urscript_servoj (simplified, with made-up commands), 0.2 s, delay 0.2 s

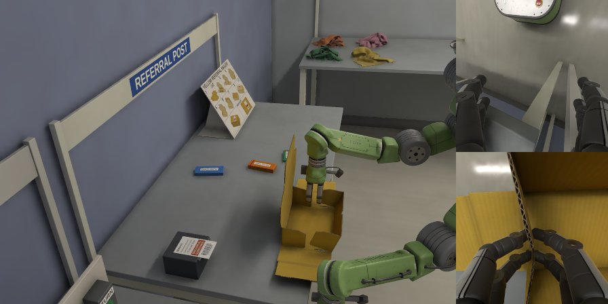R joints -12 -9 62 51 133 130 54, 510 -103 839, 2 0 -100, -2 100 0, 0, tips 18 -7 146, 18 6 146, -18 6 145, -18 -6 145. L joints 36 -10 43 66 148 137 15, 418 339 774, 6 -37 -93, -13 92 -37, 126, tips 19 74 147, 18 -74 147, -18 -74 147, -18 75 147. Torso joints 701. Base. Camera 394 1183 1763, 28 -83 -49, -96 -29 -6
right: servoj([-0.2160, -0.1559, 1.0854, 0.8947, 2.3186, 2.2687, 0.9472])
right: rq_move(255)
right: set_thumb([0.018, -0.007, 0.146])
right: set_index([0.018, 0.006, 0.146])
right: set_middle([-0.018, 0.006, 0.145])
right: set_ring([-0.018, -0.006, 0.145])
left: servoj([0.6254, -0.1758, 0.7430, 1.1506, 2.5918, 2.3954, 0.2599])
left: rq_move(0)
left: set_thumb([0.019, 0.074, 0.147])
left: set_index([0.018, -0.074, 0.147])
left: set_middle([-0.018, -0.074, 0.147])
left: set_ring([-0.018, 0.075, 0.147])
set_torso([0.701])
set_base([0.000, 0.000, 0.0000])

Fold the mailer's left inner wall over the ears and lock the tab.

right: servoj([-0.2245, -0.2193, 1.0569, 0.9908, 2.3590, 2.1769, 1.0102])
right: set_thumb([0.019, 0.015, 0.133])
right: set_index([0.018, -0.026, 0.125])
right: set_middle([-0.018, -0.024, 0.127])
right: set_ring([-0.018, 0.025, 0.126])
left: servoj([0.5376, -0.3470, 0.9975, 1.2743, 2.3876, 2.6287, 0.1705])
left: set_ring([-0.018, 0.074, 0.147])
set_base([0.000, 0.000, -0.0001])
